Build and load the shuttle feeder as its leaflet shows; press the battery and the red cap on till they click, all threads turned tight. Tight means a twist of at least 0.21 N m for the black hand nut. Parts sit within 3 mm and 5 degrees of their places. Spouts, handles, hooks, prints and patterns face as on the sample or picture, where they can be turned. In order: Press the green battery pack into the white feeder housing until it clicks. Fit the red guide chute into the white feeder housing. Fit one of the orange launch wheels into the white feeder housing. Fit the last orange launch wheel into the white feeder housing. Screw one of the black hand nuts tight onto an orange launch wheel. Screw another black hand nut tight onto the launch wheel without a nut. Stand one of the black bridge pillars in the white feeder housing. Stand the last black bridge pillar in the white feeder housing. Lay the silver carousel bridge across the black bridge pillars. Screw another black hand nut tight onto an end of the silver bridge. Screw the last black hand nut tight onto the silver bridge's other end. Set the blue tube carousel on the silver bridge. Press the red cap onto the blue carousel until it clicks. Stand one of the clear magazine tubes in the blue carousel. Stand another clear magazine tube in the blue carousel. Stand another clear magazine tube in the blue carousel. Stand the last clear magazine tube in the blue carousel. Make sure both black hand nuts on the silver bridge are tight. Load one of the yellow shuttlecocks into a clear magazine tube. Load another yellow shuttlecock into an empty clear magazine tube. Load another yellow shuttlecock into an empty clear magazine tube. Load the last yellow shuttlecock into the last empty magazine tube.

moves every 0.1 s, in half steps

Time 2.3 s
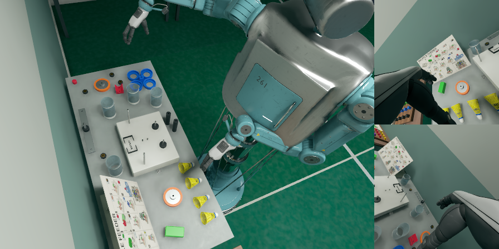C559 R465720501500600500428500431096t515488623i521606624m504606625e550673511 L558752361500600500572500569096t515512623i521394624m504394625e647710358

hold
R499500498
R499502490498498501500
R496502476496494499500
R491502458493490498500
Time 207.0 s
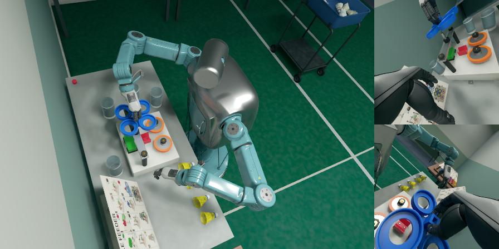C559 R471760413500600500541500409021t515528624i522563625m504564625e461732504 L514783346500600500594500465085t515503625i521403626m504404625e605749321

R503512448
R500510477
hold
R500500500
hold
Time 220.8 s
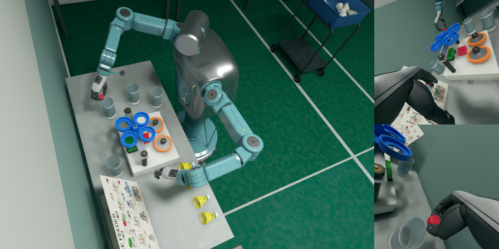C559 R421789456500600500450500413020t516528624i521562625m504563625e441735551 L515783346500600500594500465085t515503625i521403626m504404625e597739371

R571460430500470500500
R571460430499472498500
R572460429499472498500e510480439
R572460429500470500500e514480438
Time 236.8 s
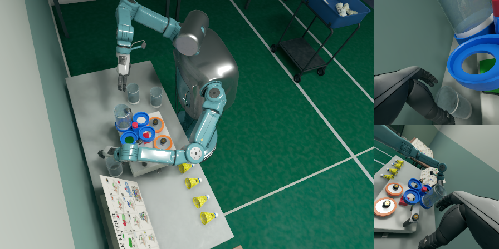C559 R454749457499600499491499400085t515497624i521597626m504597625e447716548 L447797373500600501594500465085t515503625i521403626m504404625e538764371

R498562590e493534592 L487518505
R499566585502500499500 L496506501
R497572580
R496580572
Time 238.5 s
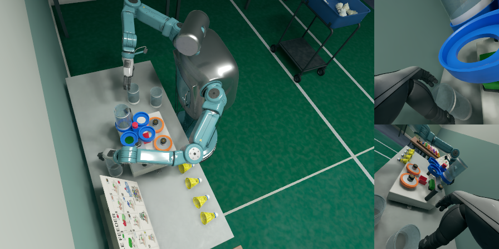C559 R454783483500600500491500400085t515497624i521597626m504597625e447735579 L446803373500600500594500465085t515503625i521403626m504404625e537768372

L500520500t500496500m500505500
L500510500t499496500i500503500m500505500
Lt499496500i500503500m500505500
Lt500496500i500503500m500505500
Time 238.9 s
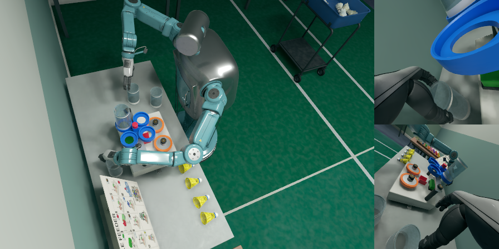C559 R454783483500600500491500400085t515497624i521597626m504597625e447735579 L446807373500600500594500465073t515498625i521408626m504411625e538769373

Lt500496500i500503500m500505500
Lt500496500i500503500m500505500
Lt500501500i500503500m500499500
Li500503500m500499500
Li500503500
Li500499500
Lt500495500i500501500m500502500
Lt500489500i500505500m500504500
Lt500486500i500508500m500505500
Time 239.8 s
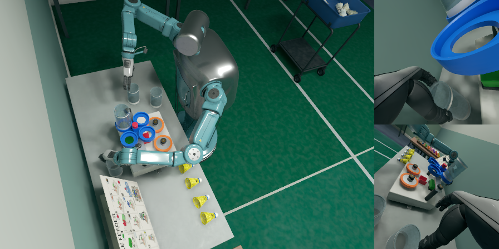C559 R454783483500600500491500400085t515497624i521597626m504597625e447735579 L446807373500600500594500465067t515495625i521413626m504413625e538769373

L500496500
L500480500t501487500i500509500m500506499
L500458500
L500434500
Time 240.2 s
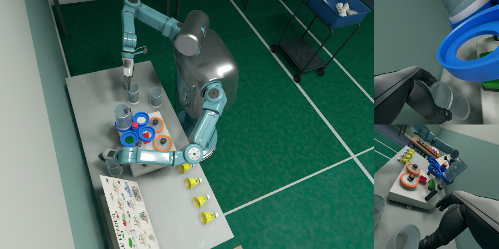C559 R454783483500600500491500400085t515497624i521597626m504597625e447735579 L446803373500600500594500465066t515495625i521414626m504414625e537767372

L500416500
L500406500
L501400502
L501396502
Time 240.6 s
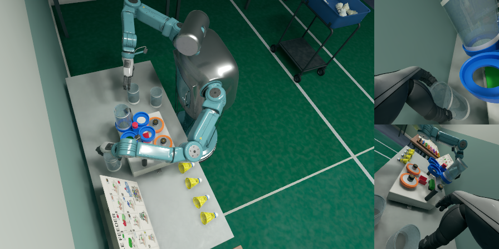C559 R454783483500600500491500400085t515497624i521597626m504597625e447735579 L446783373499600500594500465066t515495625i521414626m504414625e534759371

L501394502e477442502
L504396505
L510398511
L518400521
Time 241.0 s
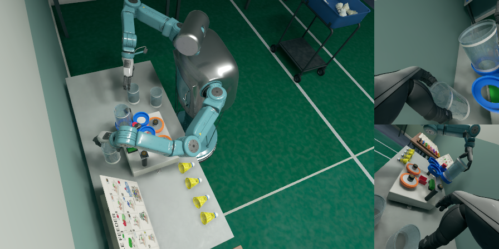C559 R454783483500600500491500400085t515497624i521597626m504597625e447735579 L447764374500600500594500465066t515495625i521414626m504414625e530748372

L526406531
L540422545
L551440558
L557472564501502497500
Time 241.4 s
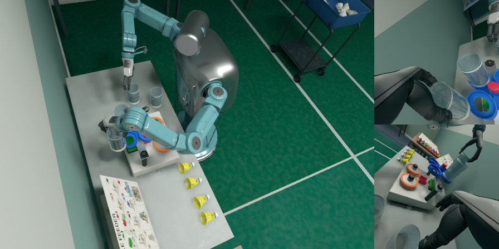C559 R454783483500600500491500400085t515497624i521597626m504597625e447735579 L455744384499600499594500465066t515495625i521414626m504414625e532741372

L556502563e536510483
L542524545502500499500e536518483
L522532526e528520488
L508524510
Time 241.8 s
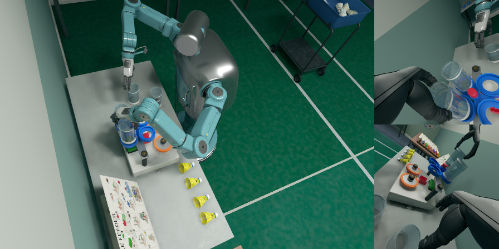C559 R454783483500600500491500400085t515497624i521597626m504597625e447736579 L464747394500600500594500465066t515495625i521414626m504414625e538744369

hold
hold
hold
L498502501
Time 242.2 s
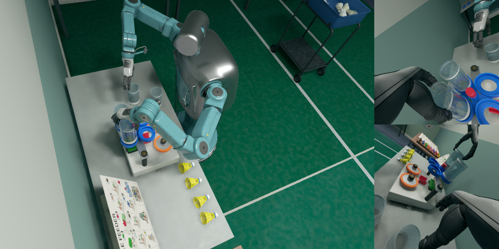C559 R454783483500600500491500400085t515497624i521597626m504597625e447735579 L465748394500600500594500465066t515495625i521414626m504414625e539745368

L498506501502500499500
L497508499
L499510498
L500510500
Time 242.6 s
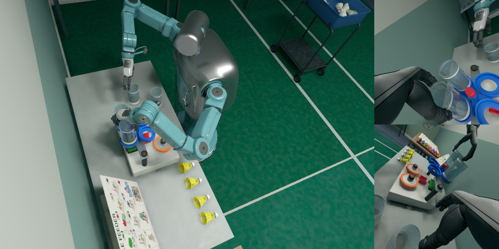C559 R454783483500600500491500400085t515497624i521597626m504597625e447735579 L464750394500600501594500465066t515495625i521414626m504414625e539746368

L500510500
L500510500
L502510499
L502508499
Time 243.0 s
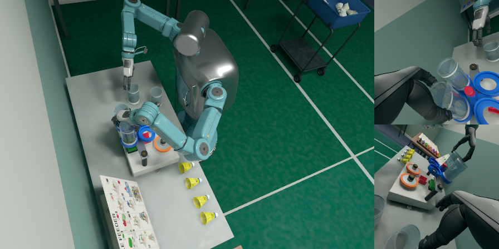C559 R454783483500600500491500400085t515497624i521597626m504597625e447735579 L464752394500600501594500465066t515495625i521414626m504414625e540747368

L500508500
L500510500
L500510500
L500508500
